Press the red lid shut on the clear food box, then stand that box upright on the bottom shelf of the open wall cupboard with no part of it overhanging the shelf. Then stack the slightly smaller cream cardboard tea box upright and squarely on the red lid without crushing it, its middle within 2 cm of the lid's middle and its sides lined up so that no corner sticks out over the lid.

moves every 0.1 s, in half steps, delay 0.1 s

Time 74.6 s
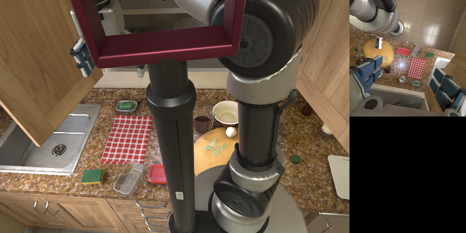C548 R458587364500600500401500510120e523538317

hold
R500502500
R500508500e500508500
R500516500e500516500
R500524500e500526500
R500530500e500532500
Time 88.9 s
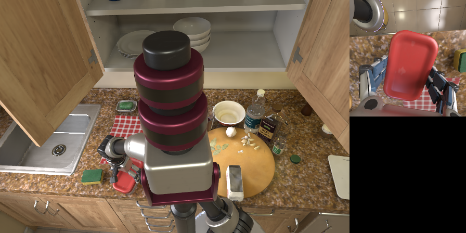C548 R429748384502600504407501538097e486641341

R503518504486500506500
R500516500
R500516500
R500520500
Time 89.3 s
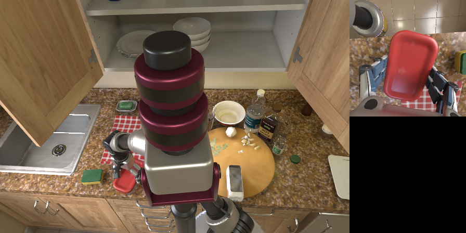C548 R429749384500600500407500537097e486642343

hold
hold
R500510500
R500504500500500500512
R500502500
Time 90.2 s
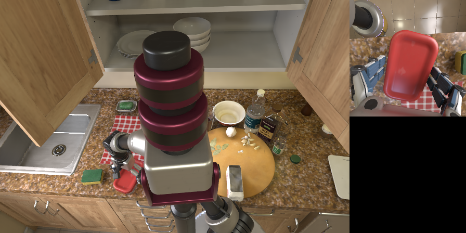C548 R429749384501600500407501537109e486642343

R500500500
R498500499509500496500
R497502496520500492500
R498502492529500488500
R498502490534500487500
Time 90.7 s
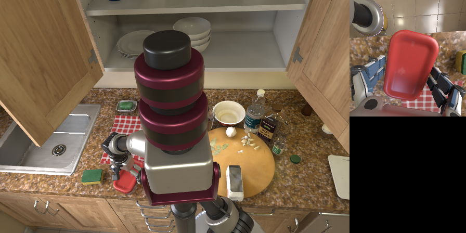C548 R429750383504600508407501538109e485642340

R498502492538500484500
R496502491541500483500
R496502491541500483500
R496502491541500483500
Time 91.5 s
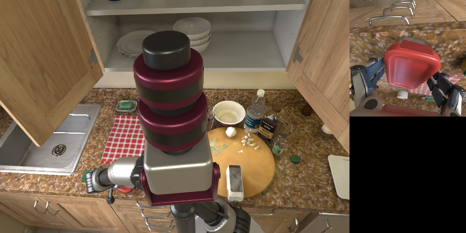C548 R428750380523581554408500538109e473646327

R497500494521500491500
R499500497514500494500
R498500499509500496500
R500500500
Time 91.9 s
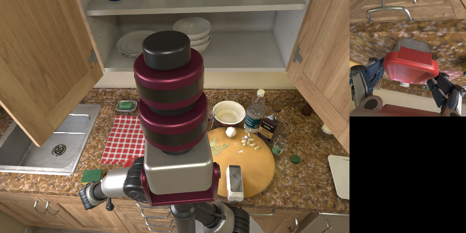C548 R427750379527571565408500538109e469649324

hold
hold
hold
R500500500500500500477
hold
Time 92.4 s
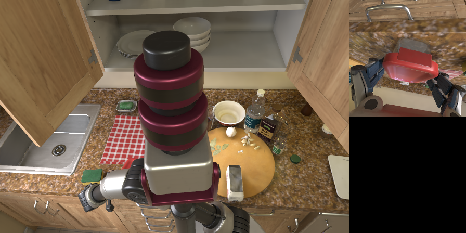C548 R427750379527570565408500538109e469650324

hold
hold
hold
hold
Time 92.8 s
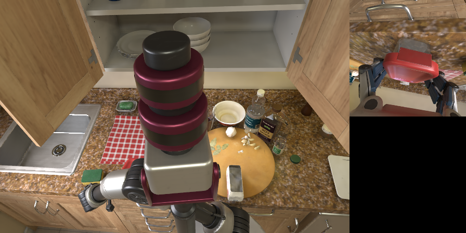C548 R427750379528570566408500538097e469650324

hold
hold
R500496500
R502474501
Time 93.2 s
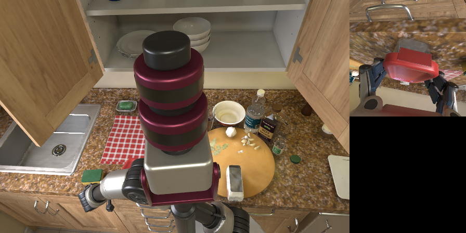C548 R427750379528570566408500538097e469649324

R505444507500504500500
R520422526499514502500
R537414549500524500500
R554420569500532500500
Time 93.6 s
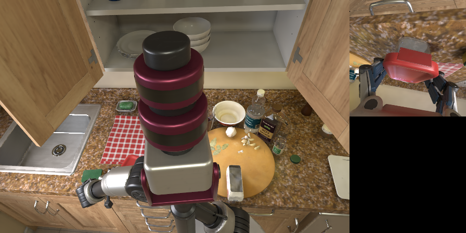C548 R429739382530571564410500543097e475644326

R563430577501536498500
R572434577501538498500
R576432575501534498500
R581428566502528501500
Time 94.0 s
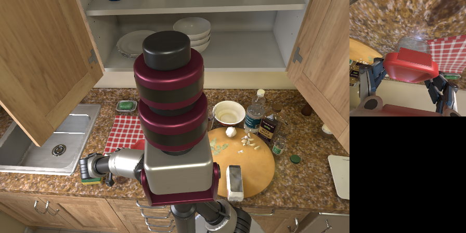C548 R442726396545571554422501563097e481642334

R584426554503522499500
R587424544503514499500
R590422535501510498500
R595422526501504498500
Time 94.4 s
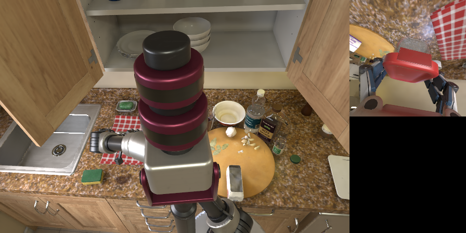C548 R458712407551571548431500573097e492635336

R595420517501498498500
R596422506501490498500
R597420497500486500500
R597422493500484500500
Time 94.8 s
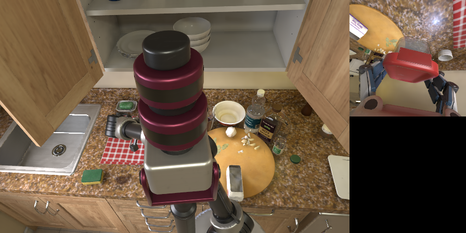C548 R477697410550571550429500571097e509627328

R598422491500482500500
R597424488501482498500
R595422487501482498500
R594420489501480498500
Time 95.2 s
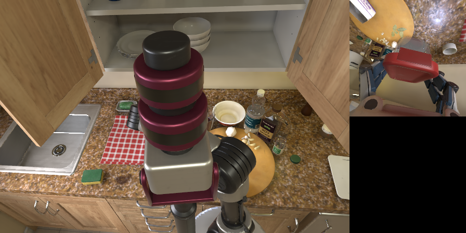C548 R496682408543571556421500561097e528622314

R593420491500480500500
R593420491500478500500
R592416493500478500500
R591414494501478498500
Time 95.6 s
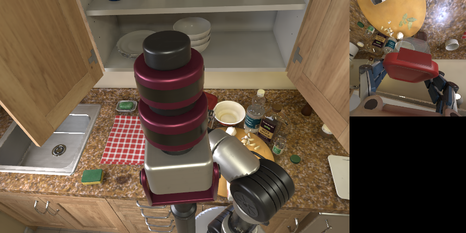C548 R516664406533571562412500547097e540623298

R590414496501478498500
R590414498501476498500
R590412498501474498500
R589412500501474498500
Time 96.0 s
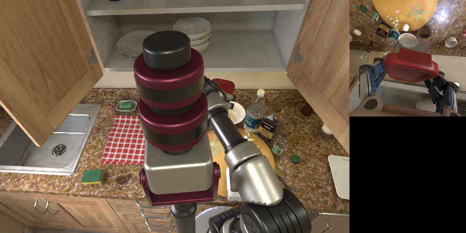C548 R531650406524571566406499534097e537626286

R583412501501474498500
R578418503501474498500
R569426503502476496500
R555440502502482496500
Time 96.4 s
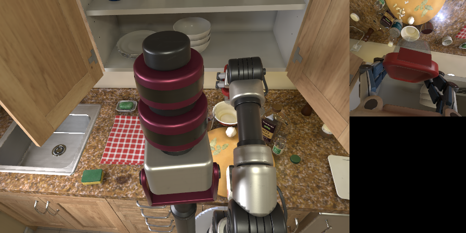C548 R549632406510571570401499515097e527625290

R542454502501486498500
R524474502
hold
hold
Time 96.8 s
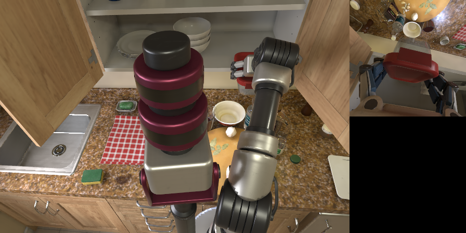C548 R554626406506571570400500508097e526624296

hold
hold
R504502527
R505502555
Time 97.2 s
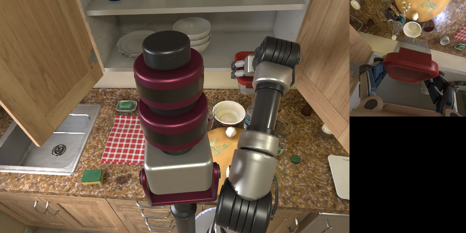C548 R554626406506571570400500508097e526623297

R507504588
R510506605
R512506613
R513506616503500499500
